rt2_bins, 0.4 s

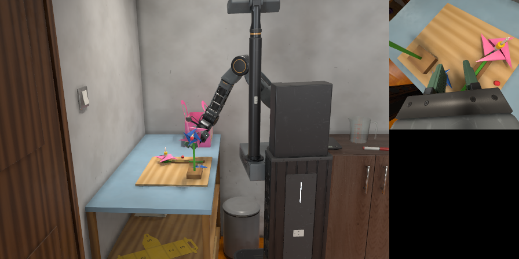R 188 450 122, -46 61 -64, 79 62 2, 37. Base. Camera -1595 466 700, 96 -2 -27, -3 -100 -3

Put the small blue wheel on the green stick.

0 98 102 100 125 126 173 154 128 128 128
